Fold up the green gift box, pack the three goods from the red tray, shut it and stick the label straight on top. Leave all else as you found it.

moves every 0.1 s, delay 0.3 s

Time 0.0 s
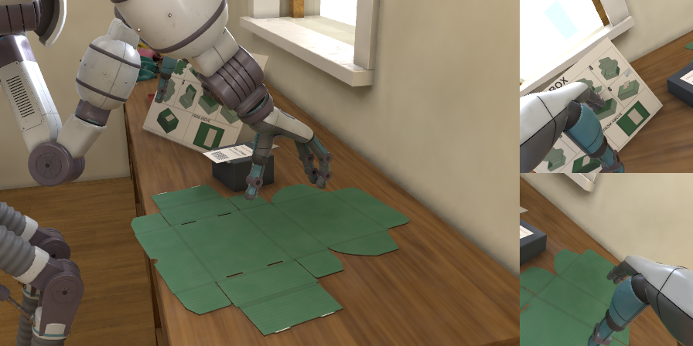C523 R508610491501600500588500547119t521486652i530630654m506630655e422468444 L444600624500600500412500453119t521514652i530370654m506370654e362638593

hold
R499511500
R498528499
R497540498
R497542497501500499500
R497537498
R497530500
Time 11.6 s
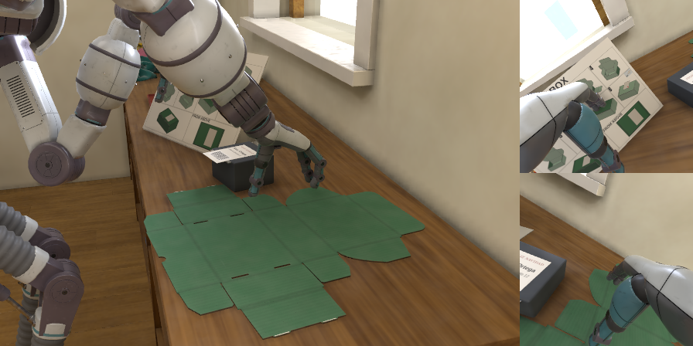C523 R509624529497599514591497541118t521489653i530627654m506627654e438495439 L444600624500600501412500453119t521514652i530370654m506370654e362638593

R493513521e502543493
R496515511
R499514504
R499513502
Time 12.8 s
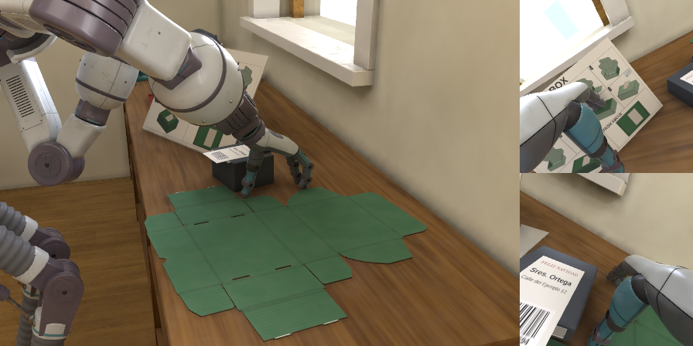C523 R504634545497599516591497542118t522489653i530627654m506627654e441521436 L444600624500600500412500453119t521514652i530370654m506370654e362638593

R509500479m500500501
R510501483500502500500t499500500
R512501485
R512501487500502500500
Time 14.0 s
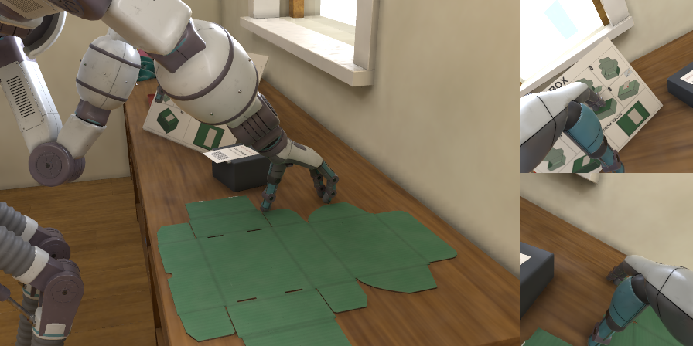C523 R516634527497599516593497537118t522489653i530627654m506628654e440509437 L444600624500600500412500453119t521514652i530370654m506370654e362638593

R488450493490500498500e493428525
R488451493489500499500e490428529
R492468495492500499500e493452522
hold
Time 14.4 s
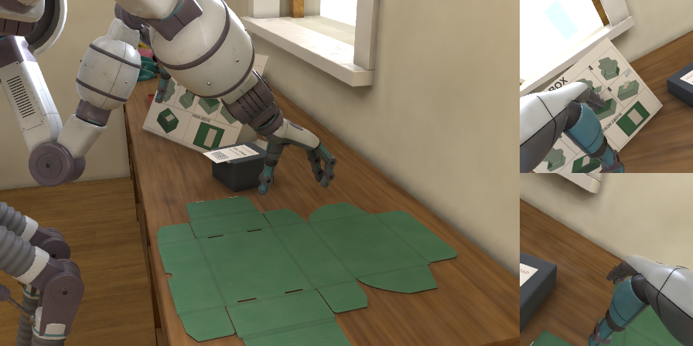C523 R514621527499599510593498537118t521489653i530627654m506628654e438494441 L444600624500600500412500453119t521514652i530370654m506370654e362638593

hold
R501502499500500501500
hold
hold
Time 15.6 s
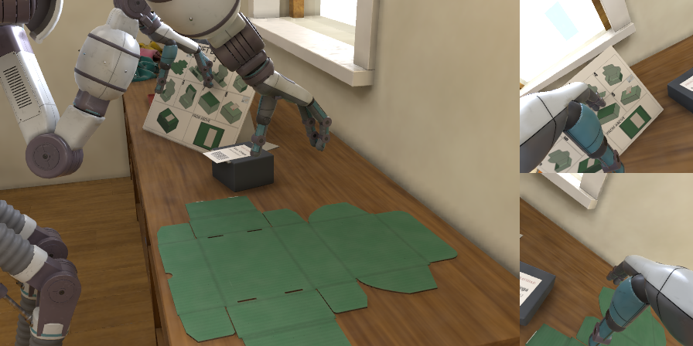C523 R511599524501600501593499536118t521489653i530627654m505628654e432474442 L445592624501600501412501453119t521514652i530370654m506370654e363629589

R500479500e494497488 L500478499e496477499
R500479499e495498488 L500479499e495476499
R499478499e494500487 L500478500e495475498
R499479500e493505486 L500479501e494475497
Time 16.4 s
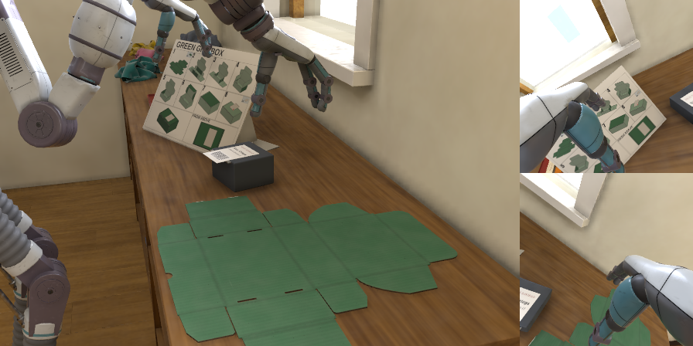C523 R511579524501600501593499536118t521489653i530627654m505628654e426471432 L445571625501600501412501453119t521514652i530370654m506370654e362608588

hold
hold
hold
hold
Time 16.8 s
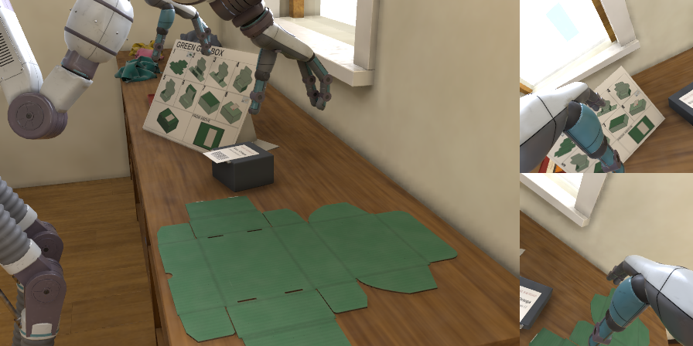C523 R510579524500600500593500536118t521489653i530627654m505628654e425478428 L444571624499600500412500453119t521514652i530370654m506370654e357604587

B499498500
B499496499
B498493499
B497491498
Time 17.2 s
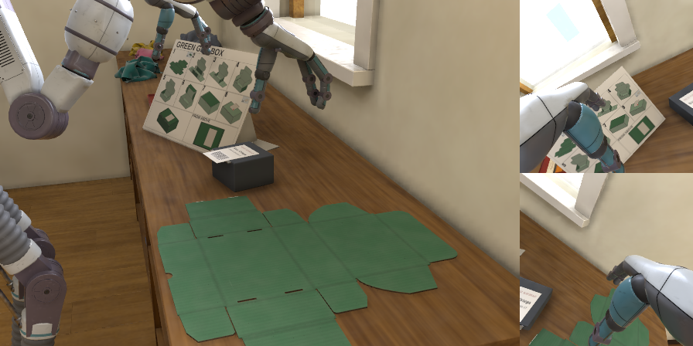C523 R510578524500600500593500536118t521489653i530627654m505628654e425478428 L444570624500600500412500453119t521514652i530370654m506370654e357604587

B495488498
B494486497
B494484497
R500500499 B493481497
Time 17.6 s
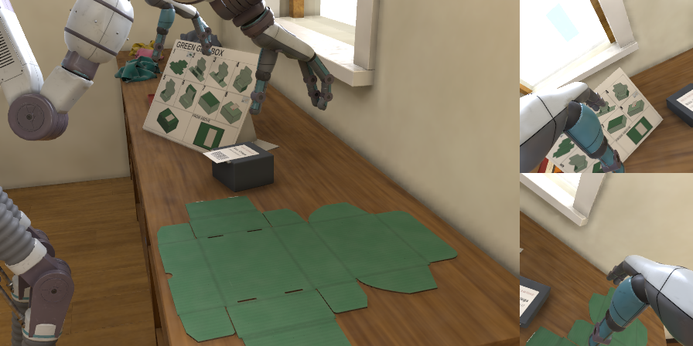C523 R511578522500600500593500536118t521489653i530627654m505628654e425477425 L445571622500600500412500453119t521514652i530370654m506370654e358604584

B492479496
B491477496
B491475495
B490472495
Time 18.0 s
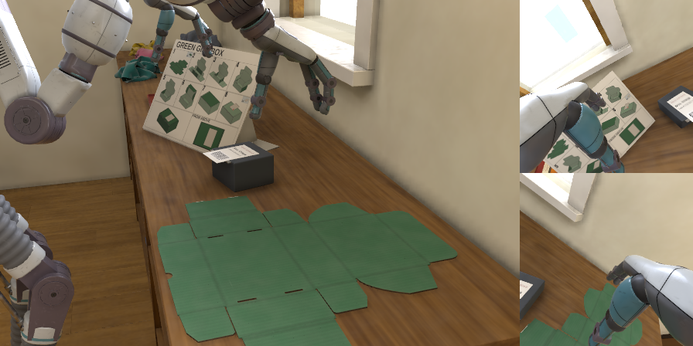C523 R511578514500600500594500535118t521489653i530627654m505628654e424477417 L446570614500600500411500454119t521514652i530370654m506370654e359604577

B489471494
B489469494
B488468494
B487466494
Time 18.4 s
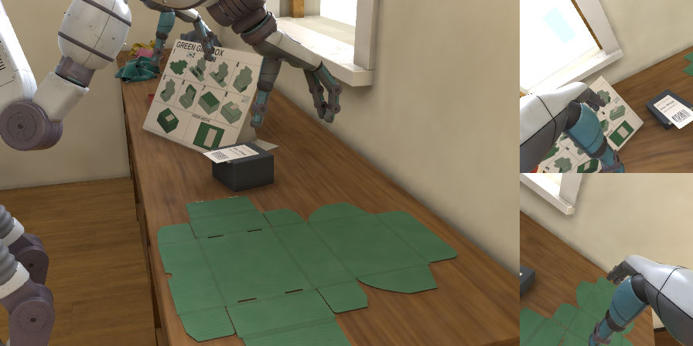C523 R512578499500600500594500534118t521489653i530627654m505628654e424477404 L448570600500600500411500455119t521514652i530370654m506370654e360604565

B487465494
B487463493
B486462493
B485461493
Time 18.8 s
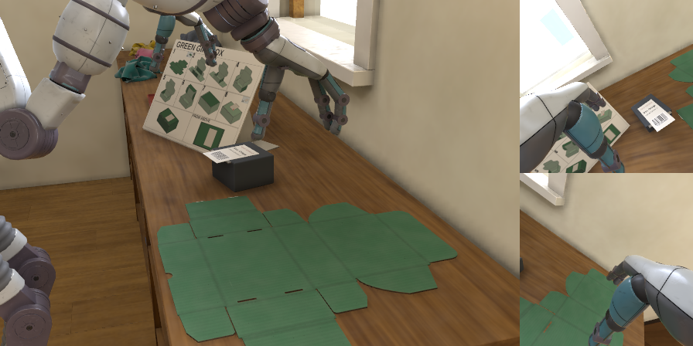C523 R512578483500600500595500532118t521489653i530627654m505628654e422477388 L450570586500600500410500457119t521514652i530370654m506370654e362604550

B485461493
B485460493
B485460492
B485459492
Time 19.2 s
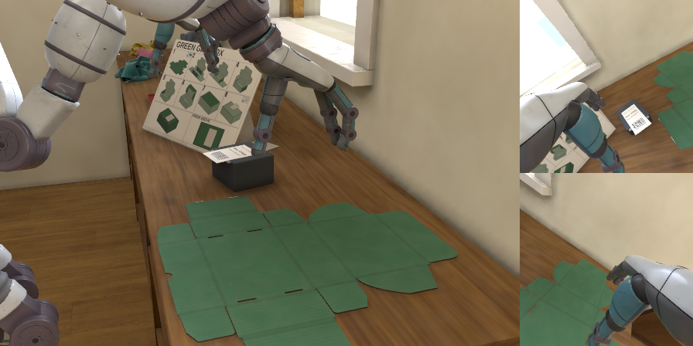C523 R513578460500600500595500530118t521489653i530627654m505628654e421477369 L453570564500600500409500459119t521514652i530370654m506370654e364604532

B485459492
B485459493
B484459493
B484459493
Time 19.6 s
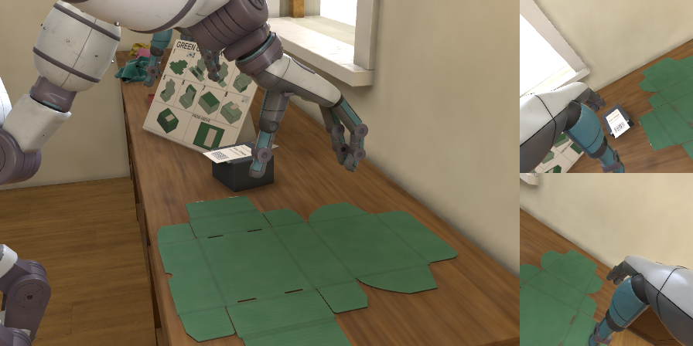C523 R512578438500600500596500528118t521489653i530627654m505628654e419477349 L455570543500600500408500461119t521514652i530370654m506370654e365604513

B485460492
B486461492
B486462493
B486462494
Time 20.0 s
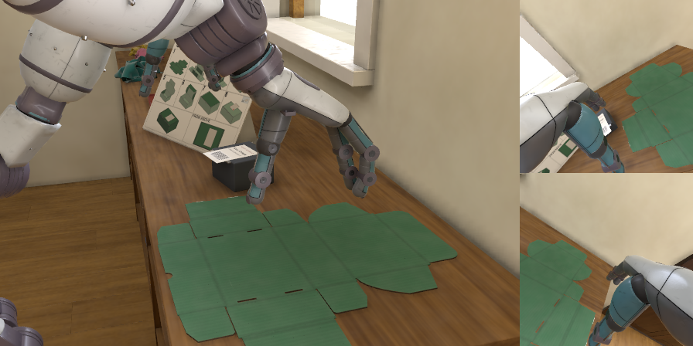C523 R511578415500600500597500526118t521489653i530627654m505628654e416477329 L456570522500600500407500463119t521514652i530370654m506370654e366604494

B486463494
B487465493
B487466493
B488468494
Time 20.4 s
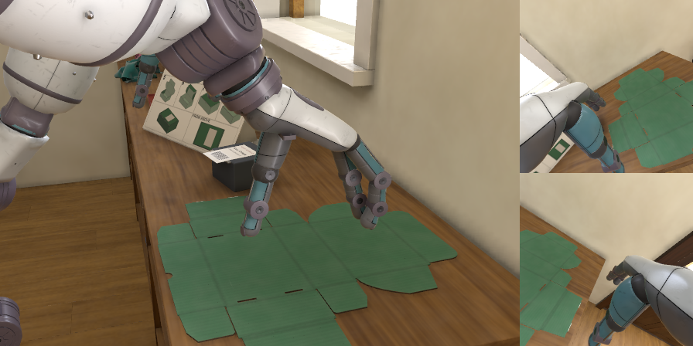C523 R511578396500600500597500524118t521489653i530627654m505628654e413477309 L458570504500600500406500465119t521514652i530370654m506370654e367604476

B488469495
B489471495
B490473495
B491475495
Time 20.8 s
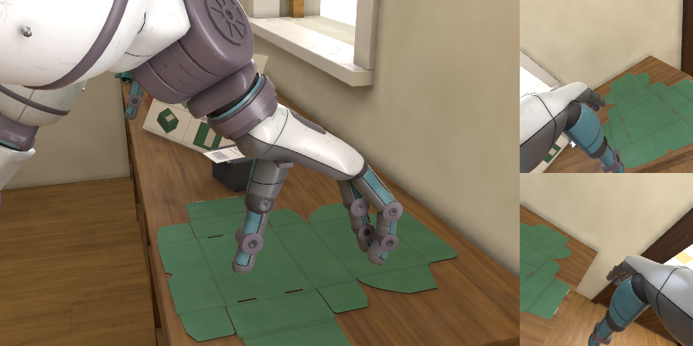C523 R509578375500600500598500522118t521489653i530627654m505628654e410477292 L458570483500600500406500467119t521514652i530370654m506370654e367604459

B492477495
B492479496
B493481497
B494483497
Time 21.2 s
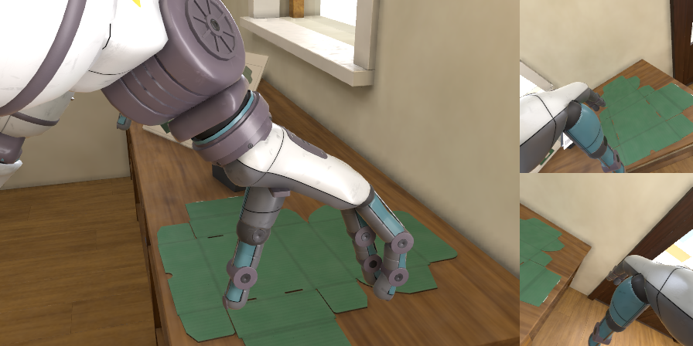C523 R508578361500600500598500521118t521489653i530627654m505628654e407477279 L458570471500600500405500468119t521514652i530370654m506370654e367604446

B495486497
B496489498
B497491499
B497493499
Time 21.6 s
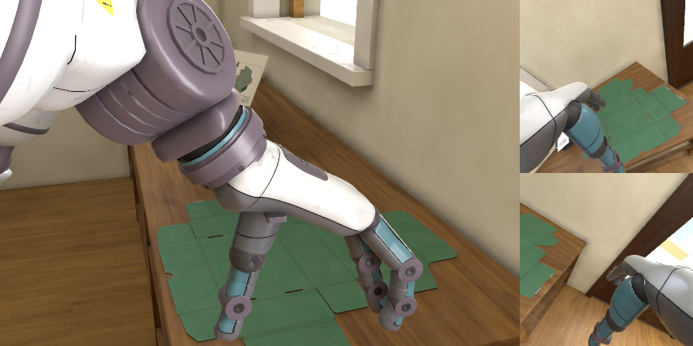C523 R506578349500600500598500520118t521489653i530627654m505628654e405477269 L459570459500600500405500469119t521514652i530370654m506370654e367604437

hold
hold
hold
hold
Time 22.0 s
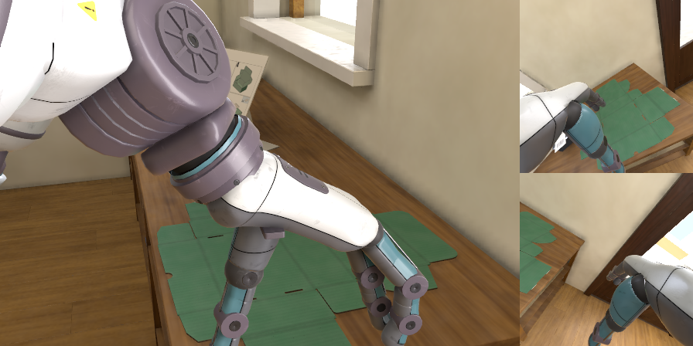C523 R506578344500600500598500519118t521489653i530627654m505628654e405477265 L459570454500600500405500470119t521514652i530370654m506370654e367604433

hold
hold
hold
Li499500500m500502500
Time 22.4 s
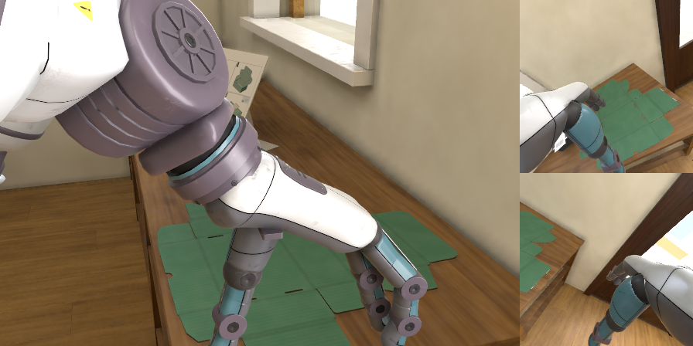C523 R506578344500600500598500519118t521489653i530627654m505628654e404477264 L458570454500600500405500470119t521514652i530370654m506370654e367604433

Li497500500m500524498
Li494500500m500553482
Li493500499m502565454
Lm503547449
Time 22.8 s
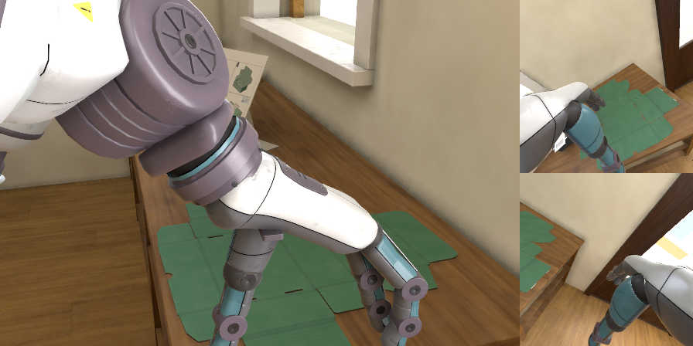C523 R506578344500600500598500519118t521489653i530627654m505628654e404477264 L458570454500600500405500470119t521514652i530370654m506370654e367604433

Lm502520465
hold
Lm500502492
Lm500500494
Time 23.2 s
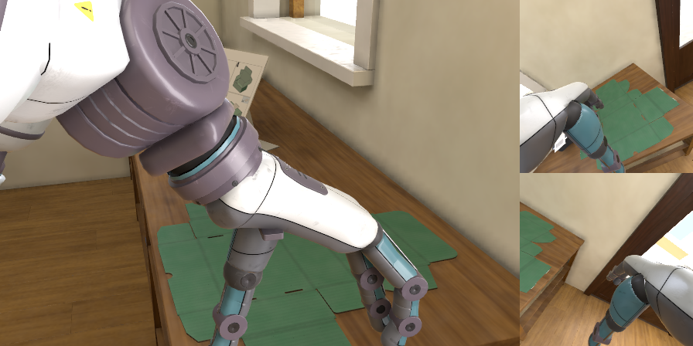C523 R506578344500600500598500519118t521489653i530627654m505628654e404477264 L458570454500600500405500470086t521514652i522374654m508441612e367604433

Ri499500500m500498501
Rt500499500i497501500m500476498
Rt500498499i494501499m501449481
Ri493501499m502437454
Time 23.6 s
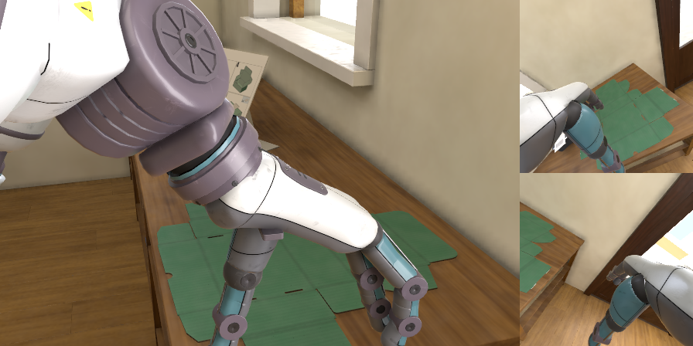C523 R506578344500600500598500519118t521489653i530627654m505628654e404477264 L458570454500600500405500470083t521514652i522374654m508446594e367604433

Rt500499500m502456450
Ri498503499m502481466
hold
Rm501498492
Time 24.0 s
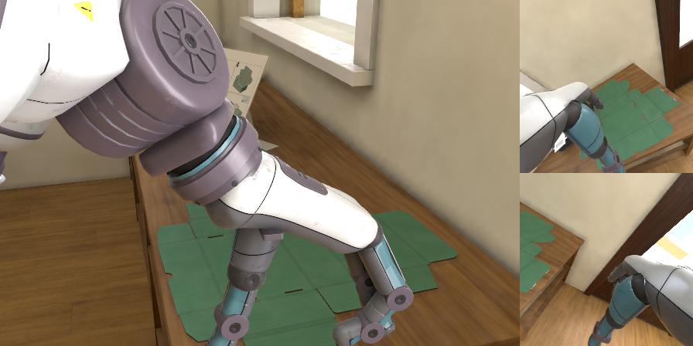C523 R506578344500600500598500519093t521487652i524627654m507573632e404477264 L458570454500600500405500470083t521514652i522374654m508445593e367604433

Rm500500494
Rm500500496
hold
hold
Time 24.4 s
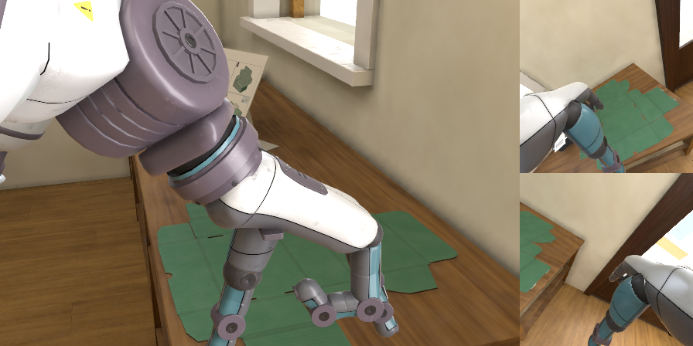C523 R506578344500600500598500519084t521487652i522628653m509554597e404477264 L458570454500600500405500470083t521514652i522374654m508445593e367604433

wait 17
R504505509t500507501i499497501 L506506508t500498501i500503501e502506517
R508510519500499499500t500510501i499494501 L511512516500500499500t500494501i500507500e504511535
R509514523t500512501i499491501 L514515520t500491501i500509500e504513543
R511513522t500511500i500490500 L516514520500500499500t500489501i500509499e504511545
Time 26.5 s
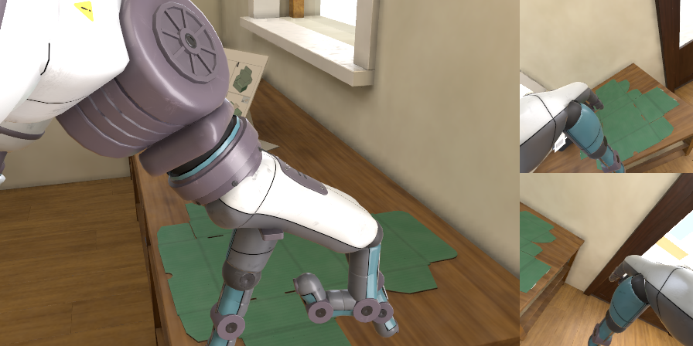C523 R506578344500600500598500519084t521487652i522628653m509554593e404477264 L459570454500600500405500470083t521514652i522375654m508445593e367604433

R511514524500499499500t500511500i500490500e504584507 L516515521t500489501i500509500e502510549
R510516526t500511500i500490500e508577514 L515517523500500499500i500510500e500509552
R512515530500499498500t500509498i500490500 L518518526500500498500t500496499i500511496e499508557
R514519536500499498500t501510492i500490495 L522522531500500498500t500494499i501510490e497505568
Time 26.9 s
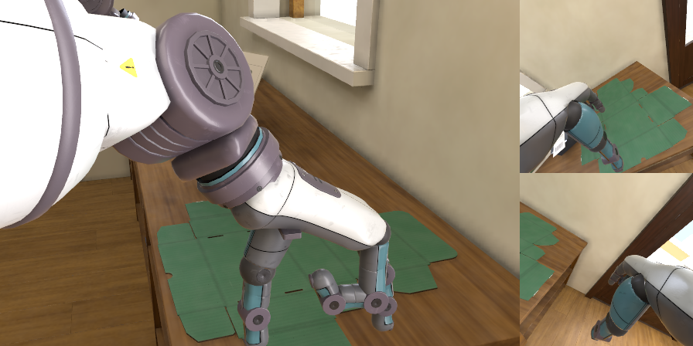C523 R510583352501600500598499520065t521500653i521618655m509554593e406504263 L464576461501600501405501470069t522505654i522385654m508445593e368609449

R517522541500498498500t502511484i501490489 L525526534500501498500t500491499i502509485e496501576
R518523542t503510483i503491485 L526526536t500492497i501505489e495496579
R517523542500499498500t502504490i502497492 L525527535499500498500t500491492i501504492e494491578
R517522541500499498500t501502495i502497492 L525525535499500497500t502490485i501503495e493488567
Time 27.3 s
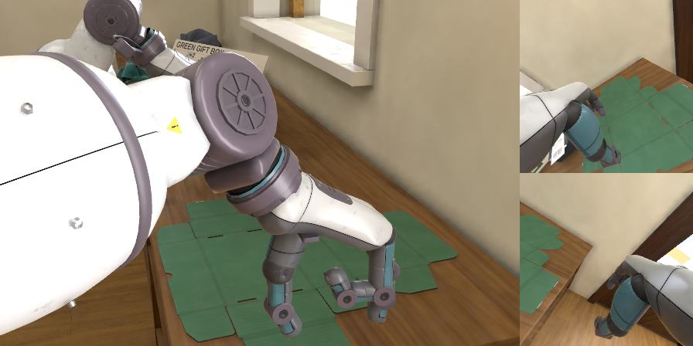C523 R515590365502600501598497521044t522514651i521603653m509554593e411535271 L472584472502600502405502469052t522495654i522400650m508445593e369612474

R516523540500498498500t500503497i500500501m500500499 L524526535t502489484i500501499e492491543
R517522540t500500499i500500499 L525526535500500498500t500492498i501504498m500500499
R517523540500499498500t500499502i500499500 L525527534500500497500t499504504i500500499m501500500
R517523540501498497500t500503502i501493497m500500498 L526527535t500500496
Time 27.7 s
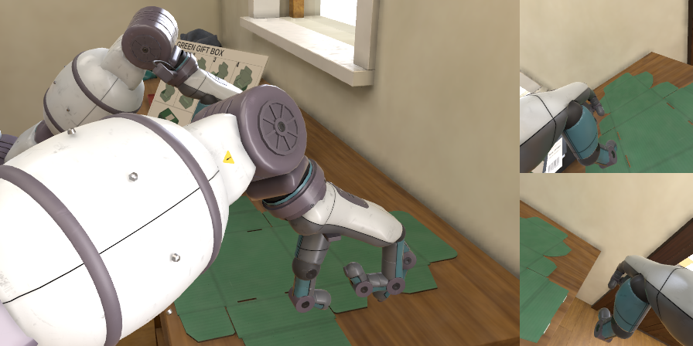C523 R522600383504600501597496523031t524523635i524595639m509554593e420556287 L483595487504600502405504470035t523482645i524407636m508445593e367608506

R516523540t500510500i501488496m500499496 L525527535500501497500t500497496i500503499m500500499
R517522540500499498500t501512498i502487496 L525526535t500500497i500499500m499500500
R517523540500499498500t500496499i500505499m500500503 L525526535t501500497i500499500
R517523540501498497500i499509500 L526526535501500497500t501500496m500500501
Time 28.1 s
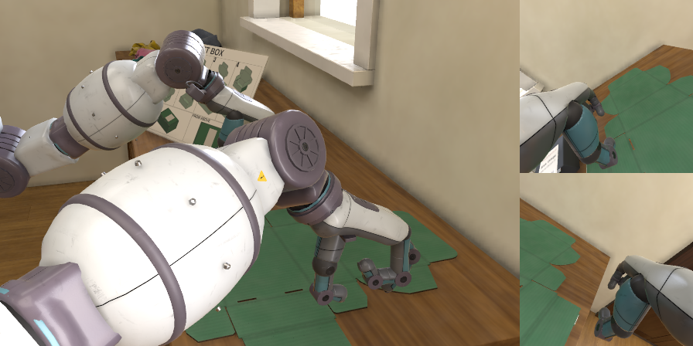C523 R531610402506600502596493526026t524526635i525590637m509554591e427569303 L495607504506600502405506470030t524477638i525408635m509446593e366606514

R517524540t499492500m500501503 L526527535
R517523539501499498500e512512538 L525527534501500497500
R514519533500499498500e510508531 L521522529
R508511518 L511513515
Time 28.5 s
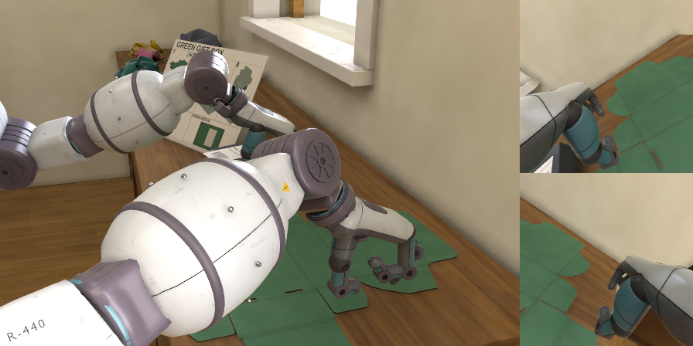C523 R538620419508600503595491528026t524526634i525591635m509554593e433578320 L505618519508600503405508471028t524476634i525408635m508446593e368604518

hold
L500499498
hold
hold
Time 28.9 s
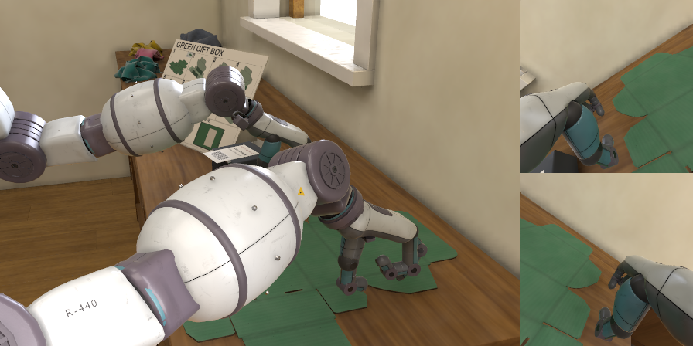C523 R543626431509600502595490530028t524525634i525592635m509555593e438582334 L512626530509600503405509470028t524476633i525408635m508445593e371601521

hold
R501502501 L501501501
hold
hold
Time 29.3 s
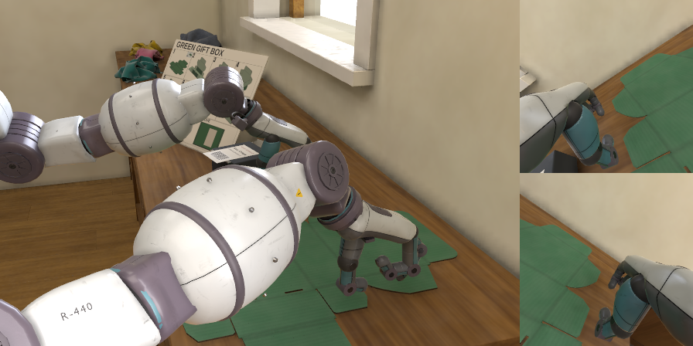C523 R543626430510599503595490529028t524525634i525592635m509555593e437582333 L512626529510599504405510471028t524476633i525408635m508445593e371601521

hold
hold
R500516500 L500516500
R499530500 L499530500
R499532500 L498532500
